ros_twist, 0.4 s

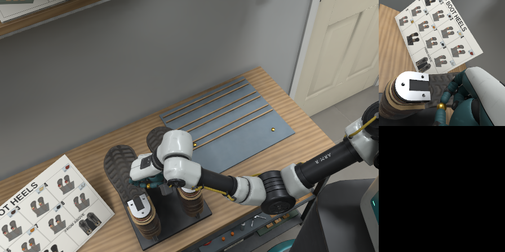R 615 -183 1057, -1 -1 -100, 99 -10 -1, 3, tips 18 34 106, 18 58 108, 6 44 66, -10 42 59, -21 41 53. Base. Camera 442 268 1956, 4 -59 -81, -100 3 -7

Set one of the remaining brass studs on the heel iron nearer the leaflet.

twist: {linear: {x: 0.013, y: 0.027, z: -0.017}, angular: {x: 0.00, y: 0.01, z: 0.05}}
gripper: {position: 0.000}
thumb: {thumb_x: 0.000, thumb_y: 0.003, thumb_z: -0.001}
index: {index_x: 0.002, index_y: -0.003, index_z: -0.001}
middle: {middle_x: 0.000, middle_y: 0.000, middle_z: -0.005}
ring: {ring_x: 0.000, ring_y: 0.002, ring_z: -0.005}
little: {little_x: -0.002, little_y: 0.003, little_z: -0.003}
cmd_vel: {linear: {x: 0.000, y: 0.000}, angular: {z: 0.000}}
